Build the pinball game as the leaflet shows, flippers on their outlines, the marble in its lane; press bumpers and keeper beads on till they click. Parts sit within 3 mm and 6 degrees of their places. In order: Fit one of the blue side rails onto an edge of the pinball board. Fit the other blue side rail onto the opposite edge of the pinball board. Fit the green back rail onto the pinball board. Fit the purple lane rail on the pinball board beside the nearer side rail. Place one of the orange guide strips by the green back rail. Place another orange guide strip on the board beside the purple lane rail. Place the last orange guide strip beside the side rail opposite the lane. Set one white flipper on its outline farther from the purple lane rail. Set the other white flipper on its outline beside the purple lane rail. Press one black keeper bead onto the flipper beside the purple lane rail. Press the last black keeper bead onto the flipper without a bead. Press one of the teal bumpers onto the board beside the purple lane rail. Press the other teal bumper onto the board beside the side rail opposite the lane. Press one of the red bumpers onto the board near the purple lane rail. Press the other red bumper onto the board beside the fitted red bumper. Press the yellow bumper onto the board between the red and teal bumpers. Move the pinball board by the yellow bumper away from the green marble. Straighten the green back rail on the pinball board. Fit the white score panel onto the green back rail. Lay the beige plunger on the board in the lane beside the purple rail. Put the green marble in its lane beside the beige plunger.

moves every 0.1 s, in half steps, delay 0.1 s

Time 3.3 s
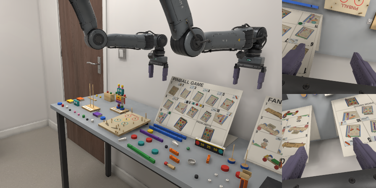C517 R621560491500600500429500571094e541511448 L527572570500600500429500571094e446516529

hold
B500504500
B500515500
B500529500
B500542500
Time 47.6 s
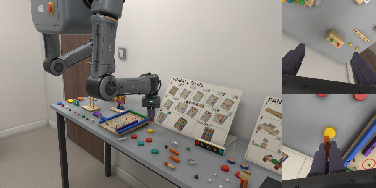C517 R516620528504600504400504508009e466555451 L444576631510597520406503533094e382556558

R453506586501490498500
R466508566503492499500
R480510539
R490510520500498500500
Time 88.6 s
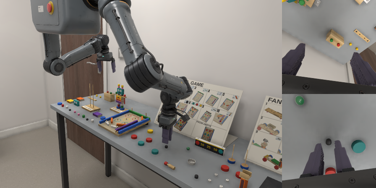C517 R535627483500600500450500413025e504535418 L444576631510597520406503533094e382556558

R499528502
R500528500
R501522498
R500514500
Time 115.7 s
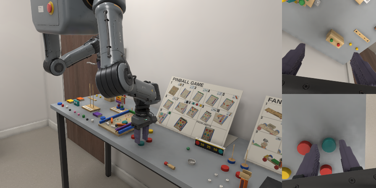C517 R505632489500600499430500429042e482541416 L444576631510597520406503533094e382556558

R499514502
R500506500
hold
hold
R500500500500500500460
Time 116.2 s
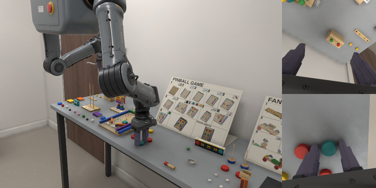C517 R505635489500600500430500429042e484541417 L444576631510597520406503533094e382556558

R500500500500500500460
R500500500500500500460
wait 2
R500500500500500500490
R500500500500500500490
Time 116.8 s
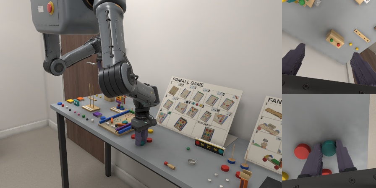C517 R505635489500600500430500429030e484541417 L444576631510597520406503533094e382556558

R500500500500500500490
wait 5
R500486500
R497470505
R483460527501494498500
R466458557503486499500
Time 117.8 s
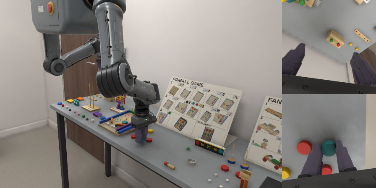C517 R504630491500600500430500429030e482541416 L444576631511597520406503533094e382556558

R453466582501480498500
R445478595501476498500
R442488600502474497500
R443492599502474497500
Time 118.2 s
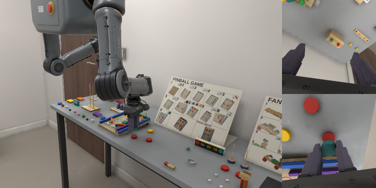C517 R493624509502600502443502418030e479547427 L444576631510597520406503533094e382556558

R444494600502474497500
R442498600503474499500
R444500597503476499500
R446502589502478497500
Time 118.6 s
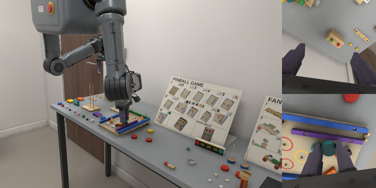C517 R481623531503600503460505408030e482553444 L444576631510597520406503533094e382556558

R455506576502480497500
R467508560501484498500
R480510535
R491512514502496501500
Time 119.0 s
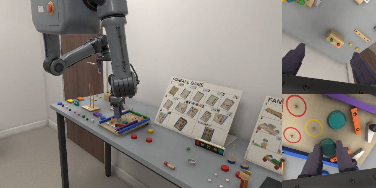C517 R472624547505600505473506404030e486555461 L444575631510597520406503533094e382556558

R498508503
R501504503
R498502503500500500500
hold
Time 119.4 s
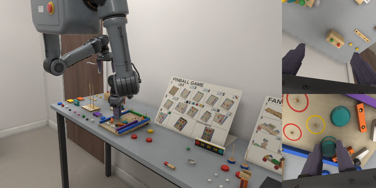C517 R471626548505600505474506404030e488555464 L444576631510597520406503533094e382556558

hold
hold
R501502498
R501504498
R501508498
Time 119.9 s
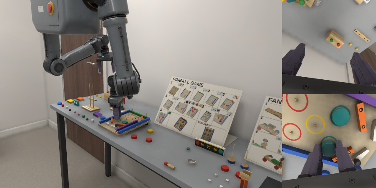C517 R471626548505600505474506404030e488554464 L444576631510597520406503533094e382556558

R502510501
R502510501
R500510500
R500510500
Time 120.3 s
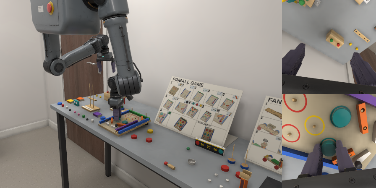C517 R471628548505600505474506404030e490554464 L444576631510597520406503533094e382556558

R502510501
R502512501
R502516501
R502516501
